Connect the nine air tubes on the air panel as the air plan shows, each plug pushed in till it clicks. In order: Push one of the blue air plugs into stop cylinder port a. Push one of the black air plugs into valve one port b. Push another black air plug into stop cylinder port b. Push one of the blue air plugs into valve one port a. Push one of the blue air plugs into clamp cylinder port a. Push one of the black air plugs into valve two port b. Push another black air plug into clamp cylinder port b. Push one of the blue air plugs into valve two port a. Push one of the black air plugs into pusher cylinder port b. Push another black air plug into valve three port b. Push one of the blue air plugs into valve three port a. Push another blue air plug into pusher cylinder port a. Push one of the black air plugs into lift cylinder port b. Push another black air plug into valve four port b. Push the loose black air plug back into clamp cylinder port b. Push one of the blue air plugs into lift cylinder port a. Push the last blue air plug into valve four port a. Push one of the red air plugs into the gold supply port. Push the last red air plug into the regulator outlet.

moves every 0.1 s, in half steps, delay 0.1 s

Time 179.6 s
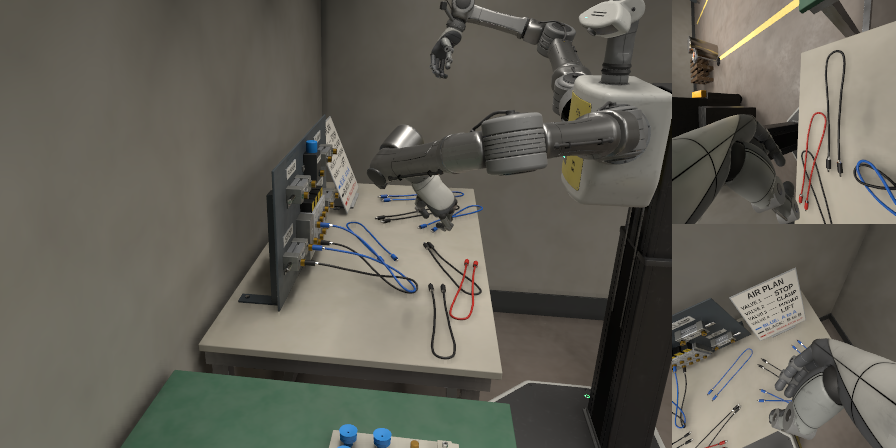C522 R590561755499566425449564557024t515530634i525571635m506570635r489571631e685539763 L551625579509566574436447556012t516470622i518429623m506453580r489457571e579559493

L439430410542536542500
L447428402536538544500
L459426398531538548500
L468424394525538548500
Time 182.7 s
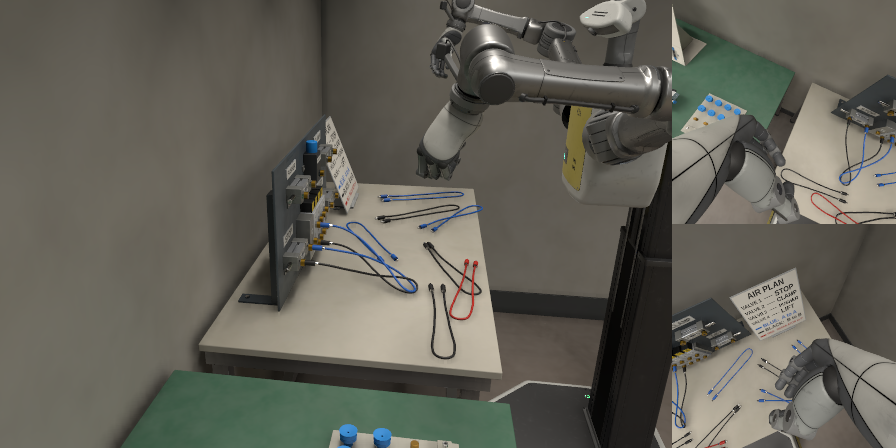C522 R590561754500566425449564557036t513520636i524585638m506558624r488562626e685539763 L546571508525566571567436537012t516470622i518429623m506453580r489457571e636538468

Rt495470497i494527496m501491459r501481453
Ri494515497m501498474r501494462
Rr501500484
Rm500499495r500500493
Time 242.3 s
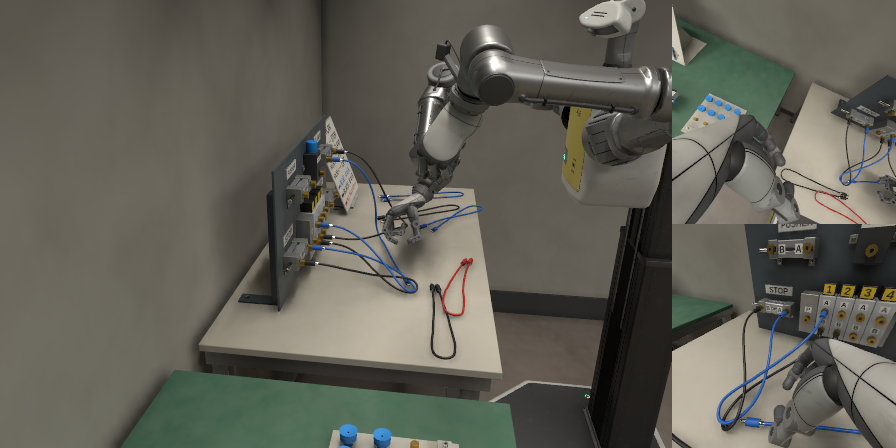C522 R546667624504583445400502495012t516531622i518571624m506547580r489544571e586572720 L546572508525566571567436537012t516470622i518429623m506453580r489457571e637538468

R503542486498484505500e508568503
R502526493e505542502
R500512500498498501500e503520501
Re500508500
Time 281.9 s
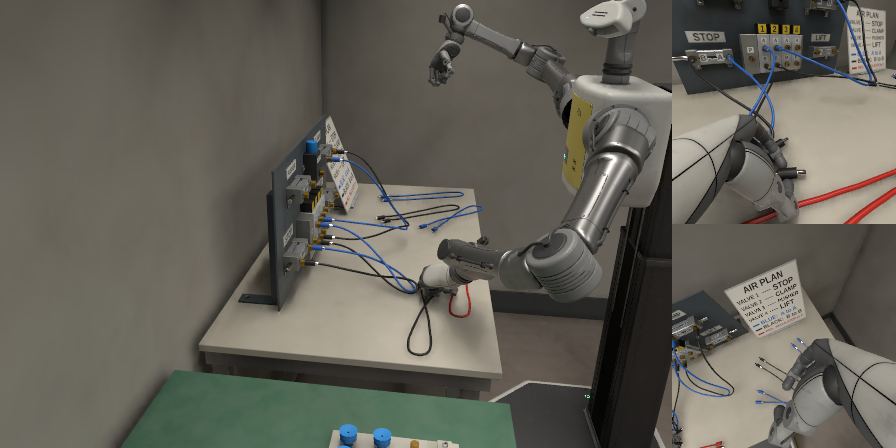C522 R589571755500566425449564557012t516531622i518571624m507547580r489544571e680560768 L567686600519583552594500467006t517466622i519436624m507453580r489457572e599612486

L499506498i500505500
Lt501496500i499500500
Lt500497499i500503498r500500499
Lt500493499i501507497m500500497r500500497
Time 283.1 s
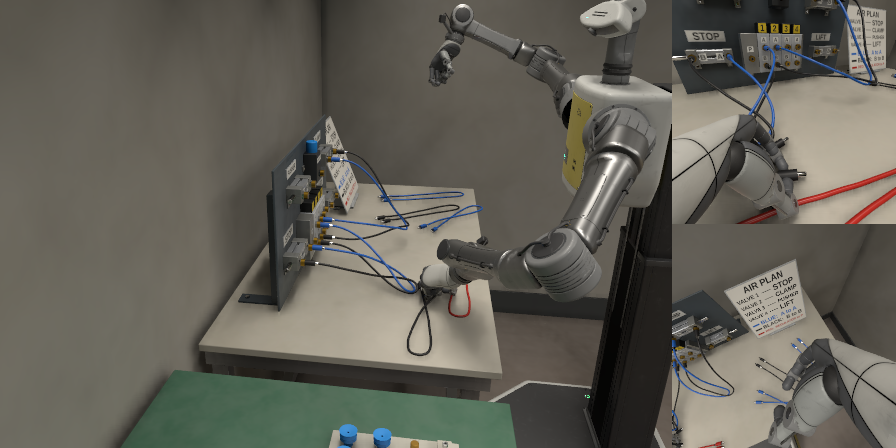C522 R589571755500566425449564557012t516531622i518571624m507547580r489544571e680560768 L567686600519583552594500467002t517465622i519440623m507453572r489456564e599612486

L501502497t503474489i505523485r500499498
L499496498t503471488i505525483m500499497r500499498
L500488500t503472488r500499498
L503474501t503472487m500499498r500499498
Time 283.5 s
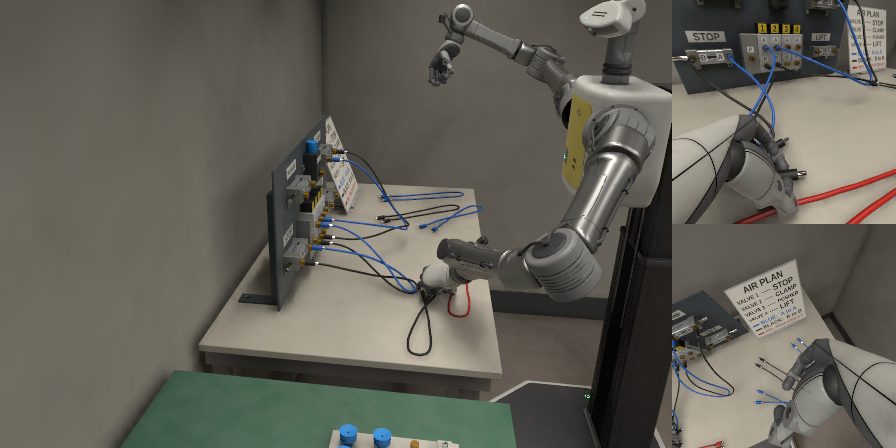C522 R589571755500566425449564557012t516531622i518571624m507547580r489544571e680560768 L567686600519583552594500467001t517464622i520441622m507452569r489454561e599612486

L503462501t503476490i504520488m500499498
L503454503t502481493i503516491m500499498r500499498
L501448504t501487496i502511495m500499498
L504444505t501487495m500500499r500499500
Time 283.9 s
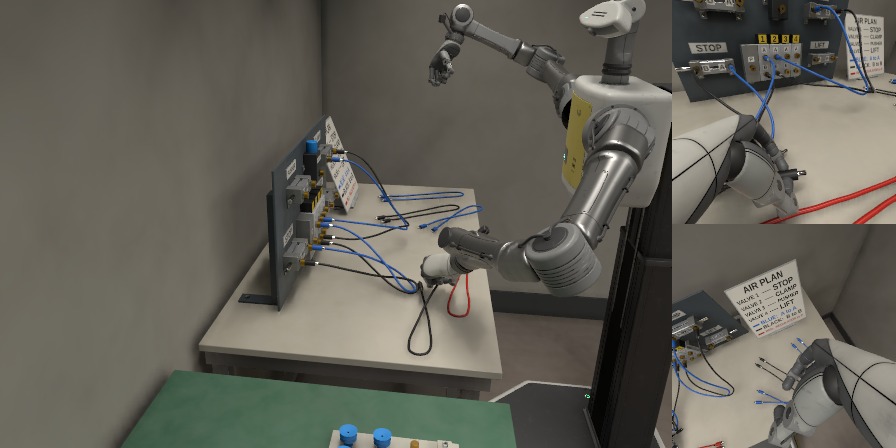C522 R589571755500566425449564557012t516531622i518571624m507547580r489544571e680560768 L567677601518583552594500467002t517464622i519441623m507451567r489453559e598608484

L504444505t502483493i503514492
L500440506t502480492i503517490m500500501
L497434510500496500500t502478491i503520488m500500501
L492426514500492500500t503475489i505522485
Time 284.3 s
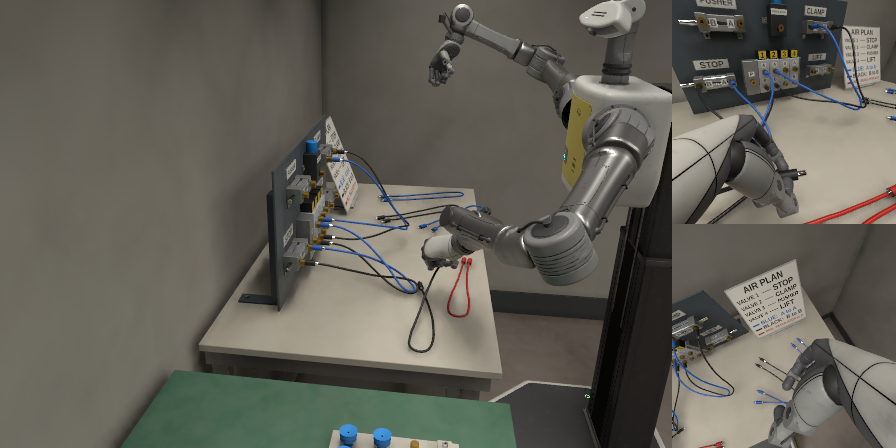C522 R589571755500566425449564557012t516531622i518571624m507547580r489544571e680560768 L567664602518583553595500468002t517464622i519441623m507451567r489453560e595602484

L486418520500486500500t503473487i505524483r500501500
L482408526500482500500t503471486i505525482
L479400529500480500500t503471487i505524483e453480533
L477398530500478500500t503472486e445476541
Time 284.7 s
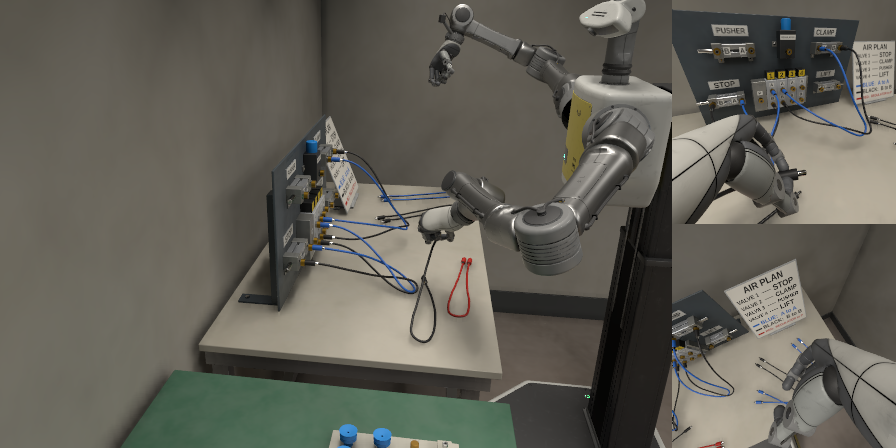C522 R589571755500566425449564557012t516531622i518571624m507547580r489544571e680560768 L563645608511583554598500480001t517464622i520441622m507451567r489454560e588598488

L476396533500476500500t503472486e439478547
L476396533500478500500t503472486e437474559
L476396533500478500500t503472487e435466564
L477396530500476500500t503472487e435456570
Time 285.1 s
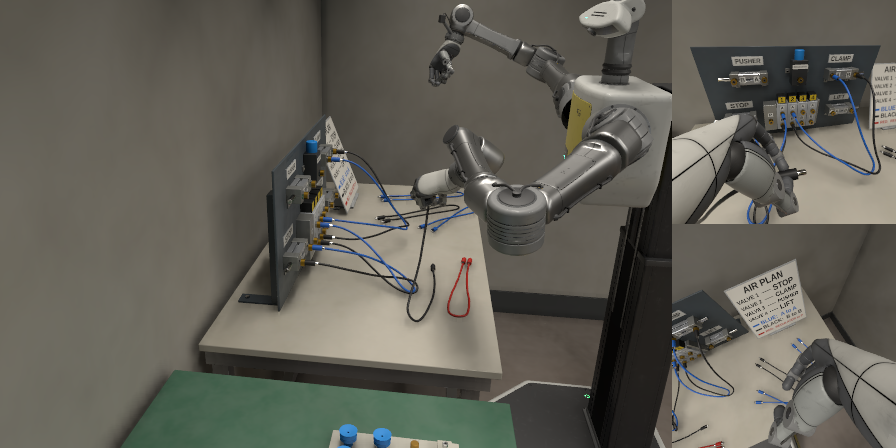C522 R589571755500566425449564557012t516531622i518571624m507547580r489544571e680560768 L557621615501583556600500498001t517464622i520441622m507451567r489454560e576592499

L480396527500476500500t503472487
L479394519499474498500t503472486
L477396507500470494500t503472486
L472406494501466487500t503472486
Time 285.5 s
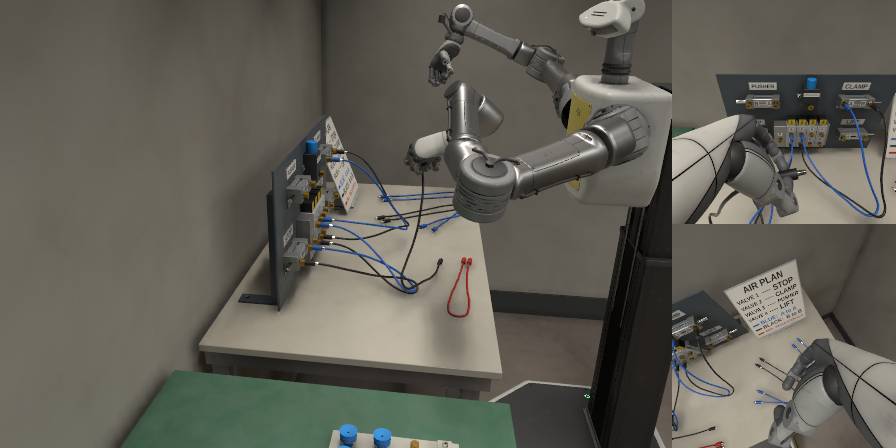C522 R589571755500566425449564557012t516531622i518571624m507547580r489544571e680560768 L552603619493583555599498516001t517464622i520441622m507451567r489454560e565580512

L460422481505460481500t503472487
Re500498500 L445446470508456476500t503472487e492454512
L433472459510454470500t503472487e500460494
L425498456512452470500t503472486
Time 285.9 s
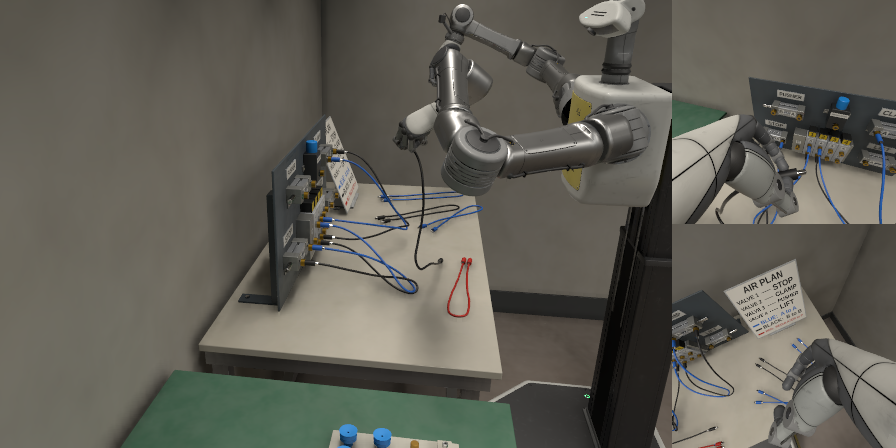C522 R589571755500566425449564557012t516531622i518571624m507547580r489544571e681560768 L541591614490582557588480544001t517464622i520441622m507451567r489454560e563571514

L421518456514452471500t503472486
L420534460518452474500t503472486
L423546461522452474500t503472487
L424552465523450476500t503472487
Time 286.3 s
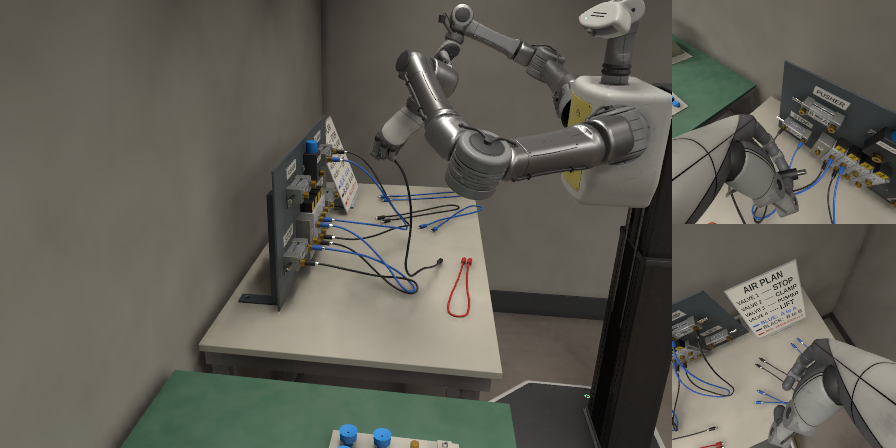C522 R589571755500566425449564557012t516531622i518571624m507547580r489544571e681560768 L522598605485575564557453567001t517464622i520441622m507451567r489454560e565576511

L426554469526452479500t503472487
L426556475528452483500t503472486
L425556478528454485500t503472486
L427554483527458487500t503472486
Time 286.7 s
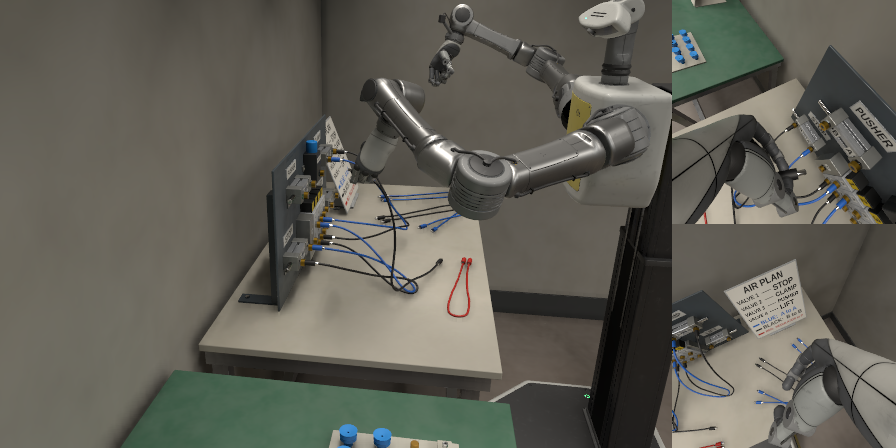C522 R589571755500566425449564557012t516531622i518571624m507547580r489544571e681560768 L508608601474566571529436571001t517464622i520441622m507451567r489454560e566585511

L433550487525466493500t503472487
L441540493519474495500t503472487
L454530496514484497500t503472487
L468520500509492501500t503472486
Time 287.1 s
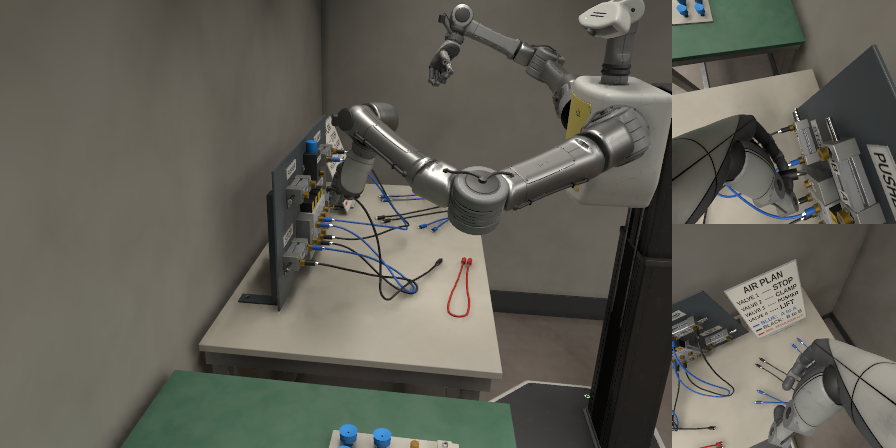C522 R589571755500566425449564557012t516531622i518571624m507547580r489544571e681560768 L493618599463557574511424564001t517464622i520441622m507451567r489454560e566592514

L483510500t503472486
L493504498t503474488i505523485
Lt502479491i503518489m500500499r500499499
L501498497t501485494i502513493
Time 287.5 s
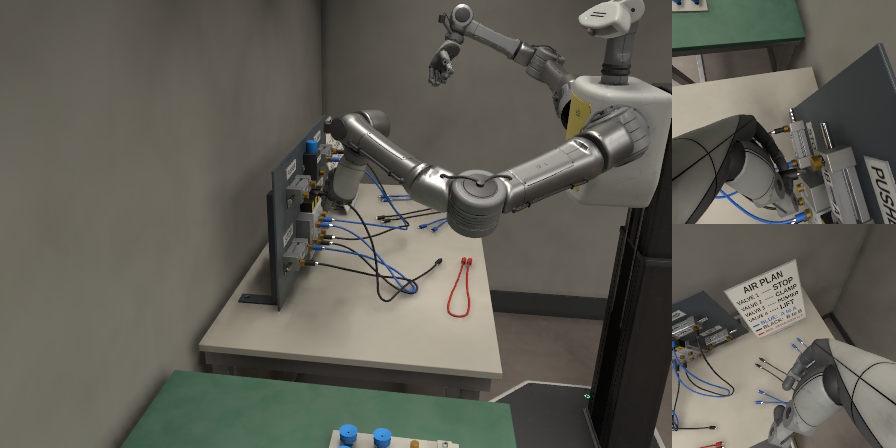C522 R589571755500566425449564557012t516531622i518571624m507547580r489544571e681560768 L491619600462556574512424564001t517464622i520441623m507451567r489453560e566594515

Lt501487495i502511494
Lt501487495
Lt501487495m500500501r500500501
hold
